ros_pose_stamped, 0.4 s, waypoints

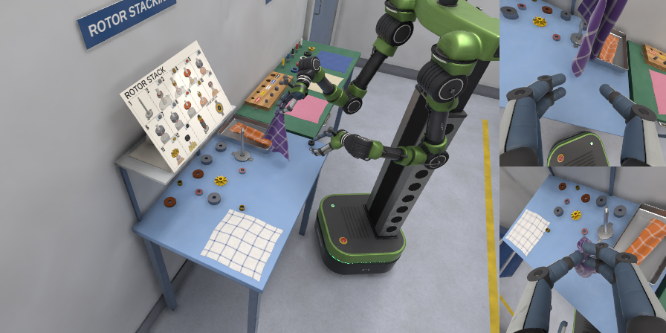R 587 -8 300, 62 24 -75, 16 -97 -17, 0, tips 0 -6 142, 12 7 145, -12 7 144. L 432 88 182, 71 -39 -58, -34 -92 21, 50, tips 0 34 146, 12 -33 147, -12 -33 147. Base. Camera 815 1207 1153, -6 -71 -70, -100 6 2
right_pose: {position: {x: 0.5872, y: -0.0080, z: 0.3001}, orientation: {x: -0.933, y: -0.048, z: -0.339, w: 0.109}}
right_gripper: {position: 0.0000}
right_thumb: {thumb_x: 0.0000, thumb_y: -0.0063, thumb_z: 0.1419}
right_index: {index_x: 0.0115, index_y: 0.0074, index_z: 0.1445}
right_middle: {middle_x: -0.0115, middle_y: 0.0067, middle_z: 0.1445}
left_pose: {position: {x: 0.4317, y: 0.0879, z: 0.1824}, orientation: {x: 0.882, y: -0.109, z: 0.426, w: 0.171}}
left_gripper: {position: 0.0498}
left_thumb: {thumb_x: 0.0000, thumb_y: 0.0341, thumb_z: 0.1456}
left_index: {index_x: 0.0115, index_y: -0.0329, index_z: 0.1465}
left_middle: {middle_x: -0.0115, middle_y: -0.0328, middle_z: 0.1470}
base: {forward: 0.0000, left: 0.0000, turn_left: 0.000}

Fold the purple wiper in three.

right_pose: {position: {x: 0.5951, y: 0.0164, z: 0.3004}, orientation: {x: -0.932, y: -0.039, z: -0.342, w: 0.116}}
right_thumb: {thumb_x: 0.0000, thumb_y: 0.0114, thumb_z: 0.1320}
right_index: {index_x: 0.0115, index_y: -0.0072, index_z: 0.1374}
right_middle: {middle_x: -0.0115, middle_y: -0.0081, middle_z: 0.1373}
left_pose: {position: {x: 0.4300, y: 0.0994, z: 0.1837}, orientation: {x: 0.893, y: -0.091, z: 0.419, w: 0.137}}
left_gripper: {position: 0.0500}
left_thumb: {thumb_x: 0.0000, thumb_y: 0.0349, thumb_z: 0.1457}
left_index: {index_x: 0.0115, index_y: -0.0336, index_z: 0.1467}
left_middle: {middle_x: -0.0115, middle_y: -0.0335, middle_z: 0.1471}
base: {forward: 0.0000, left: -0.0001, turn_left: 0.000}
